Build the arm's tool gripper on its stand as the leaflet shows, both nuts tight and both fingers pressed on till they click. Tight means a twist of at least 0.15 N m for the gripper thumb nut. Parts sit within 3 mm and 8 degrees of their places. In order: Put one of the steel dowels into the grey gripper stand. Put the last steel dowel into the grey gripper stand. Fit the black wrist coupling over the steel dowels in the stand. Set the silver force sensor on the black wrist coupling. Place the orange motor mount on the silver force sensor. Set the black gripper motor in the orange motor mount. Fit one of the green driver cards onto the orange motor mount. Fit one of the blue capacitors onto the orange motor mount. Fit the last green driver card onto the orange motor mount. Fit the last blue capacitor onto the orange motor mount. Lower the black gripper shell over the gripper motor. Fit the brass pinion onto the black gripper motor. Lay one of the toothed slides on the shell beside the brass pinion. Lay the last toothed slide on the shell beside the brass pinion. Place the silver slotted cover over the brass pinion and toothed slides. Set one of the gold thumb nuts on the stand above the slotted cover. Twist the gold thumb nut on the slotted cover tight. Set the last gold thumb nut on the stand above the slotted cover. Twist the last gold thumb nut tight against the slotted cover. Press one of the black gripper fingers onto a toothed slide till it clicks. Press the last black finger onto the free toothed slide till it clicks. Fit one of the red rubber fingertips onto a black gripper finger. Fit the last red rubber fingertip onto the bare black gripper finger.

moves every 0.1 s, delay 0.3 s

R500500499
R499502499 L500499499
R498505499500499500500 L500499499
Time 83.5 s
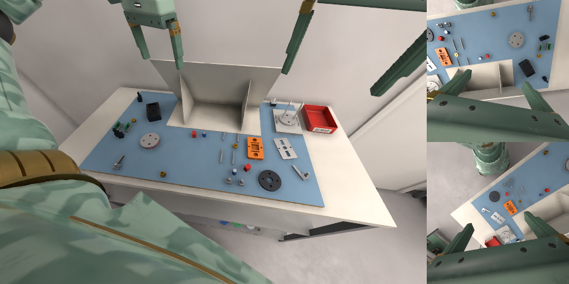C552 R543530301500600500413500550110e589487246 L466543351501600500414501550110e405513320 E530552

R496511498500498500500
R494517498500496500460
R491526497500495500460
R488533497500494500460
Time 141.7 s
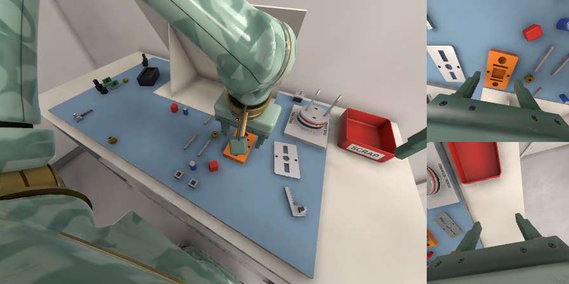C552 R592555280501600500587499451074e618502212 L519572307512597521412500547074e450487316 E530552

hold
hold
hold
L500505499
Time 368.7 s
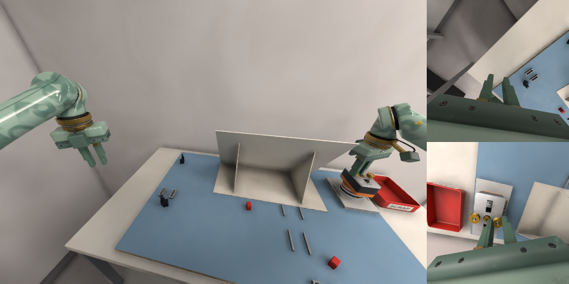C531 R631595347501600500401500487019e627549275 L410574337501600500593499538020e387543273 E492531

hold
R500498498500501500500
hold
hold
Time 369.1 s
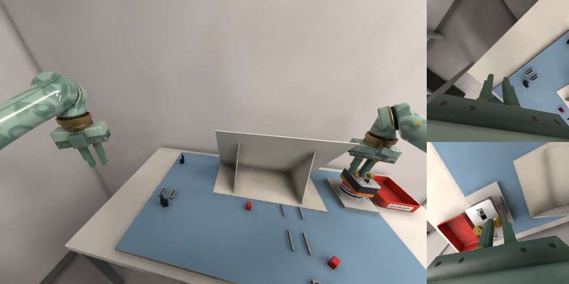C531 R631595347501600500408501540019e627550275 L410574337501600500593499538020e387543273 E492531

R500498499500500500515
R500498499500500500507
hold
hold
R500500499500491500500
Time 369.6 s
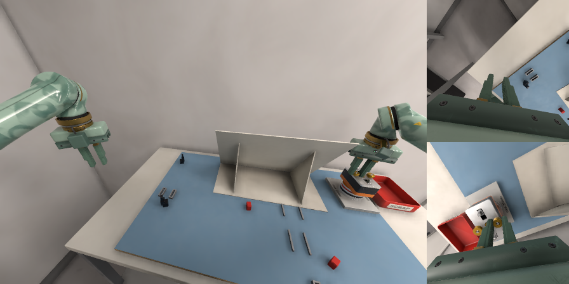C531 R631595347501600500409501540032e627550275 L410574337501600500593499538020e387543273 E492531

R500500499500470500500
R500499499500452500500
R500499499500445500500
R500500499500444500500
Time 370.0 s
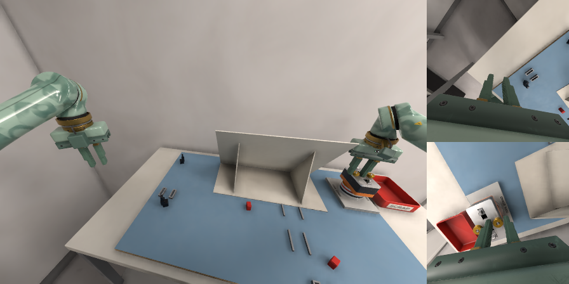C531 R631595347501600500405501531026e627550275 L410574337501600500593499538020e387543273 E492531

R500500500500443500500
R500499500500444500500
R500499500500444500500
R500500499500444500500
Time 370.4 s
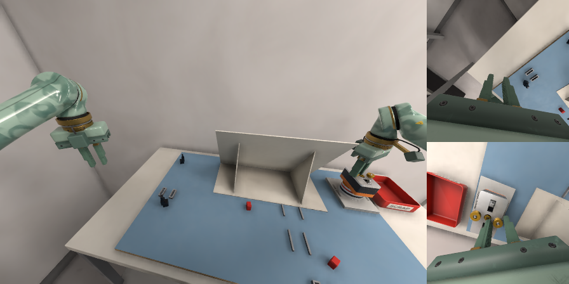C531 R631595347500600500411500454026e627549274 L410574337501600500593499538020e387543273 E492531

R500500499500443500500
R500499499500443500500
R500499499500444500500
R500499499500444500500
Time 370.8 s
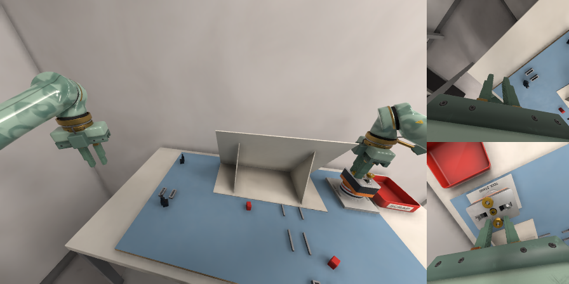C531 R631595347500600499473499404026e627547275 L410574337501600500593499538020e387543273 E492531

R500499500500443500500
R500500500501443500500
R499500500501444500500
R500500499500444500500
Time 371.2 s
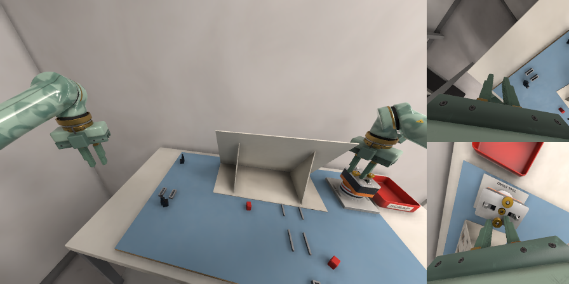C531 R631595347501600499552499415026e627546274 L410574337501600500593499538020e387543273 E492531

R500499499500443500500
R500499499500443500500
R500499499500443500500
R500499500500444500500
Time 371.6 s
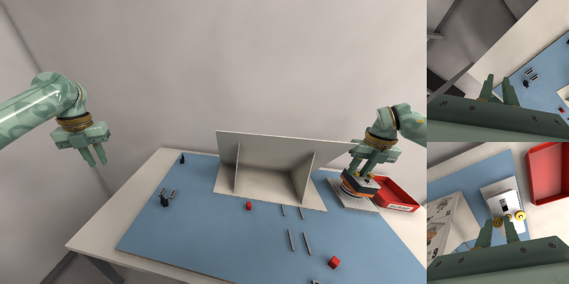C531 R631595347501600499598499480026e628545274 L410574338501600500593499538020e387543273 E492531

R500500500500444500500
R500499500500444500500
R500499499500443500500
R500499499500460500474
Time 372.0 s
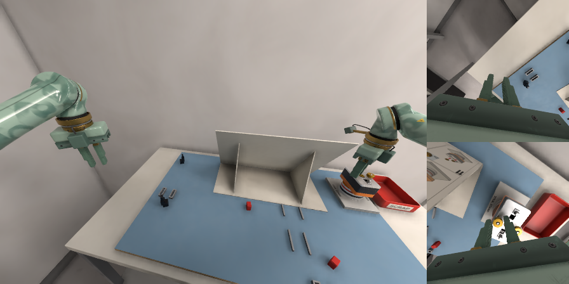C531 R631595347501600499582499558026e628544274 L410574338501600500593499538020e387543273 E492531

R500500499500503500500e500496500
R499500499500539501500
R500500499500554500500
R500500499499558500500
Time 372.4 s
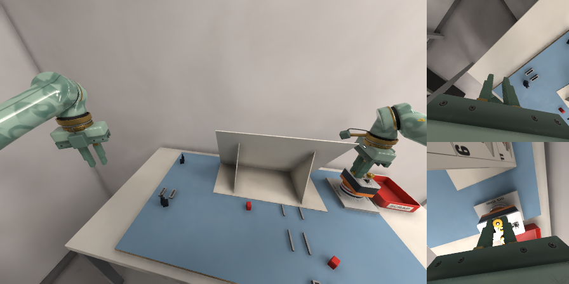C531 R631595347501600500532500595019e628543274 L410574337501600500593499538020e387543273 E492531

R500499499499558500500
R500499499500557500500
R500499499501556500500
R500499499500557500500
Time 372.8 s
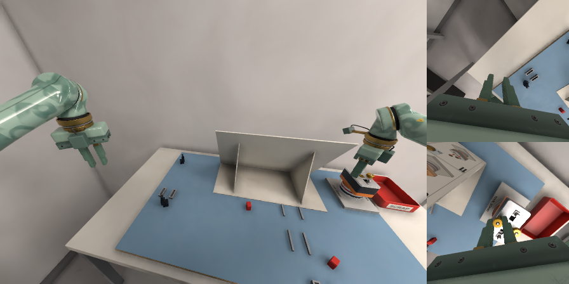C531 R631595347501600499589499546019e628543274 L410574338501600500593499538020e387544273 E492531

R500499499500557500500
R500499500500556500500
R500499499500557500500
R501499499500557500500
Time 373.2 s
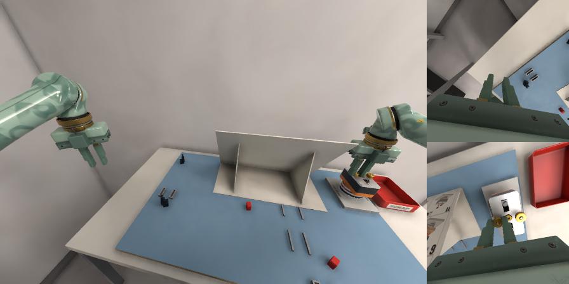C531 R631595347501600499594499467019e628545274 L410574338501600500593499538020e387543273 E492531

R501499499500557499500
R501499499500557499500
R500499499500557500500
R500499499500488500500
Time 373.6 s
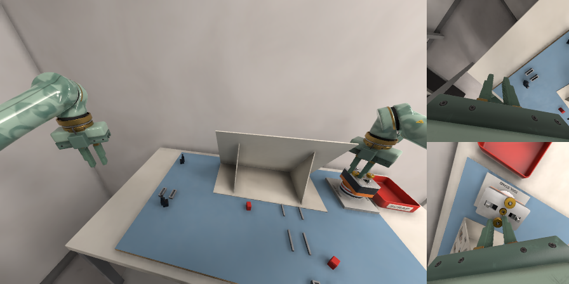C531 R631595347500600500540499408019e628546274 L410574338501600500593499538020e387543273 E492531

hold
hold
hold
hold
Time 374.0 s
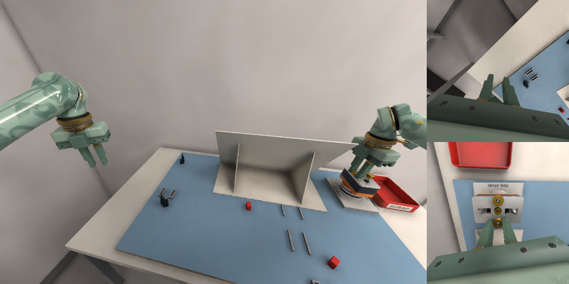C531 R631595347501600500518499402019e627547274 L410574338501600500593499538020e387543273 E492531

R499500499500514500500
R499499499500529500500
R500499499500536500500
R501499499500534500500
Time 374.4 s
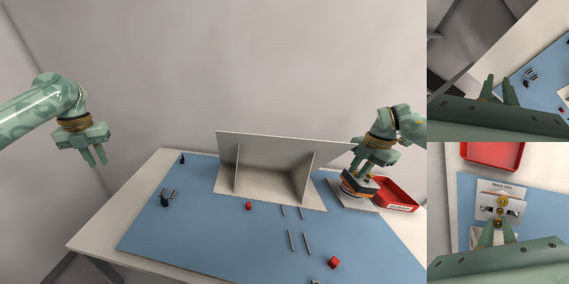C531 R631595347501600500520499402019e627547274 L410574338501600500593499538020e387543273 E492531

R500499499500522500500
hold
R500500499500502500500
hold
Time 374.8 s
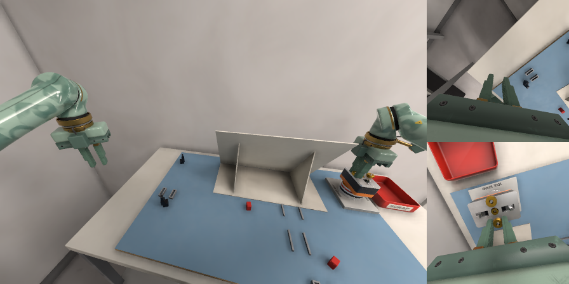C531 R631595347501600500473500404019e627547274 L410574338501600500593499538020e387543273 E492531

hold
R500500499500510500500
R500500499501519500500
R500499499501524500500
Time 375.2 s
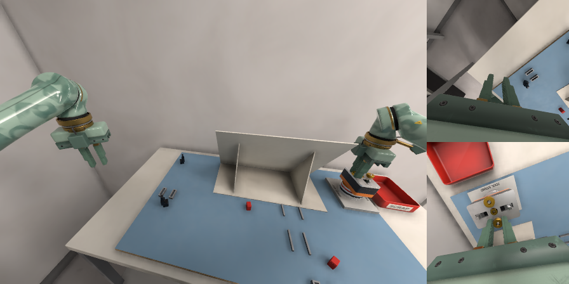C531 R631595347501600500469500405019e627548274 L410574338501600500593499538020e387543273 E492531

R500499499500523501500
R500499499500515501500
R500499500500506500500
hold
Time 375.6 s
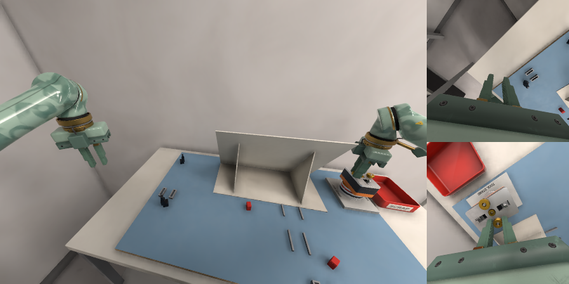C531 R631595347501600500446501416019e628548274 L410574338501600500593499538020e387543273 E492531

hold
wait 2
R500499500500510500500
R500499500500519500500
R500499500501524500500
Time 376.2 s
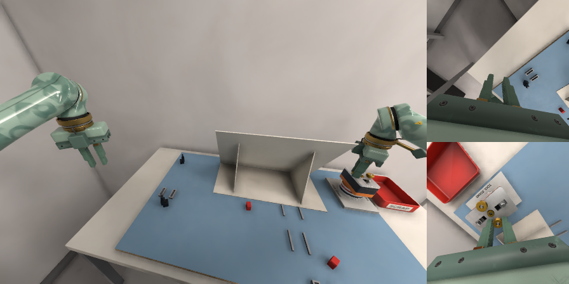C531 R631595347501600500439500421019e627548274 L410574338501600500593499538020e387543273 E492531

R500499499501522500500
R501499499500515500500
hold
hold
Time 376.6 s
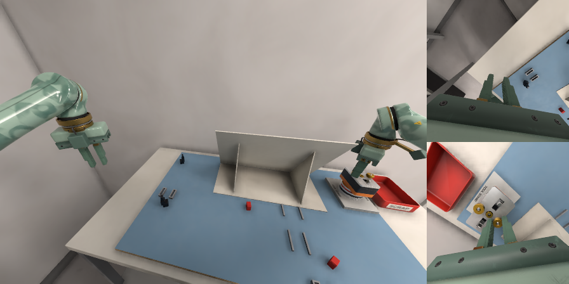C531 R631595347501600500423501436019e627549275 L410574338501600500593499538020e387543273 E492531

R500499500500508500500
R500499500501515500500
R500499500501519500500
R500499499500518500515
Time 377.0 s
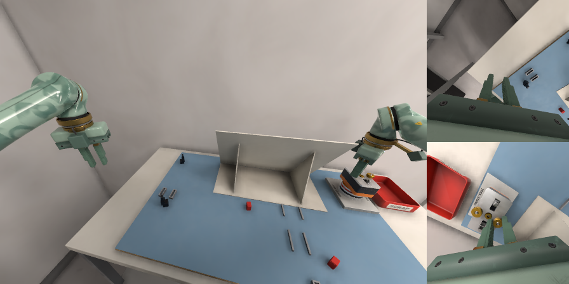C531 R631595347501600500416501446019e627549275 L410574338501600500593499538020e387543273 E492531

R500499499500511500508
R500500500
R501500500500501500500
hold
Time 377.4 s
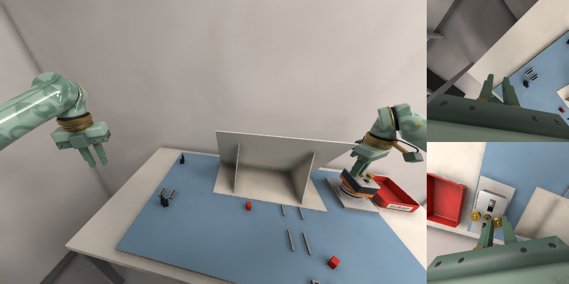C531 R631595347501600500405501468030e627549274 L410574338501600500593499538020e387543273 E492531

hold
hold
R499499499500500500473
hold
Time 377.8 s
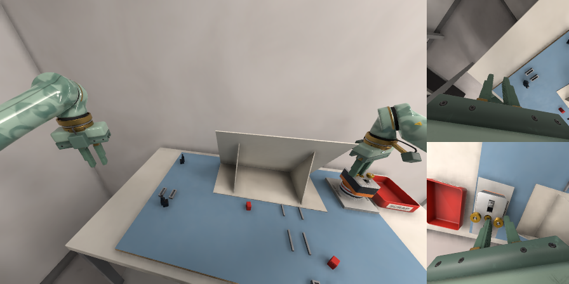C531 R631595347501600500404501471027e627550275 L410574338501600500593499538020e387543273 E492531

hold
hold
hold
hold
hold
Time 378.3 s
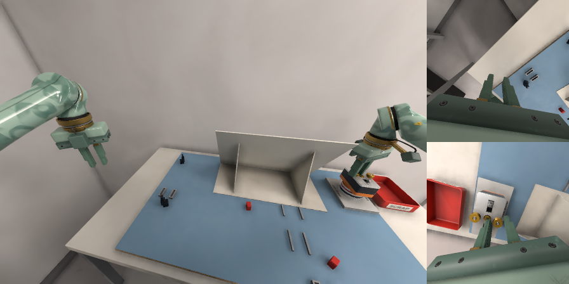C531 R631595347501600500404501471027e627550275 L410574338501600500593499538020e387543273 E492531

hold
R500500500500504499500
R500500500500511499500
R500500499500517500500
R501500499501519500500
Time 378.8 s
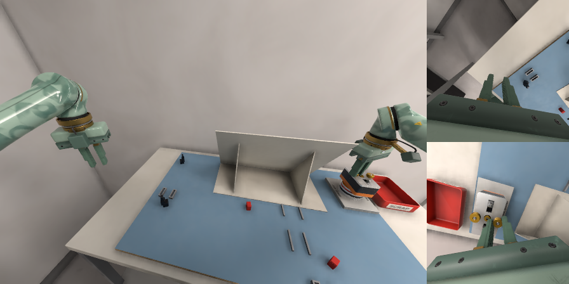C531 R631595347501600500404501472019e627550275 L410574338501600500593499538020e387543273 E492531

R500500499501517500500
R500499499500497500500
hold
hold
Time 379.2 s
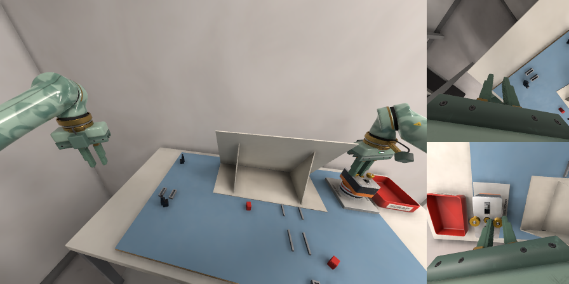C531 R631595347502600500400502494019e627550275 L410574338501600500593499538020e387543273 E492531

hold
hold
R500499500500500500514
R500499500500500500508
hold
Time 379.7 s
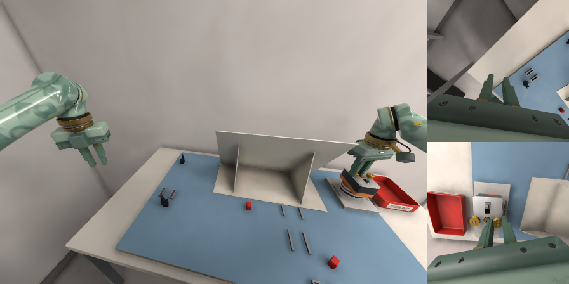C531 R631595347501600500401501489019e627550274 L410574338501600500593499538020e387543273 E492531

hold
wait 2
R500496499
R499490499500499500500
R497481496500496500500
